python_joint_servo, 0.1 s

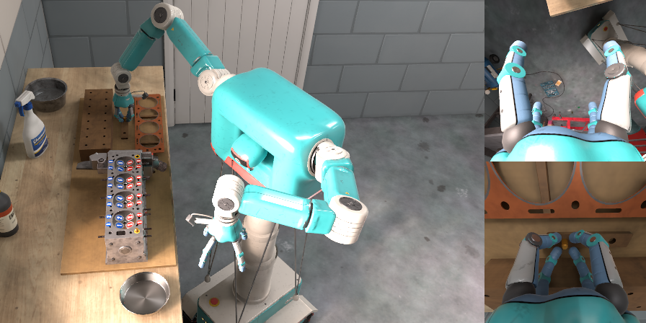R joints 26 117 -80 104 116 -37 -29, 195 -650 37, 1 1 -100, 98 20 1, 21, tips 0 -17 123, 17 0 123, 0 17 123, -17 0 123. L joints 98 68 -74 97 -71 98 -39, 460 277 311, 0 0 -100, 0 -100 0, 126, tips 0 73 123, 73 0 123, 0 -73 123, -73 0 123. Torso joints 497. Base. Camera 1070 910 1441, -52 -52 -68, -75 66 8
right.servo_j([0.459, 2.046, -1.400, 1.810, 2.031, -0.640, -0.513])
right.gripper.move(0.021)
right.move_thumb(0.000, -0.017, 0.123)
right.move_index(0.017, 0.000, 0.123)
right.move_middle(0.000, 0.017, 0.123)
right.move_ring(-0.017, 0.000, 0.123)
left.servo_j([1.703, 1.192, -1.285, 1.689, -1.240, 1.710, -0.683])
left.gripper.move(0.126)
left.move_thumb(0.000, 0.073, 0.123)
left.move_index(0.073, 0.000, 0.123)
left.move_middle(0.000, -0.073, 0.123)
left.move_ring(-0.073, 0.000, 0.123)
torso.move(0.497)
base.move(0.000, 0.000, 0.000)

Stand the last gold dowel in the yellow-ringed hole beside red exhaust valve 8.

right.servo_j([0.457, 2.040, -1.401, 1.805, 2.028, -0.636, -0.511])
right.gripper.move(0.013)
right.move_thumb(0.000, -0.013, 0.123)
right.move_index(0.012, 0.000, 0.123)
right.move_middle(0.000, 0.012, 0.123)
right.move_ring(-0.012, 0.000, 0.123)
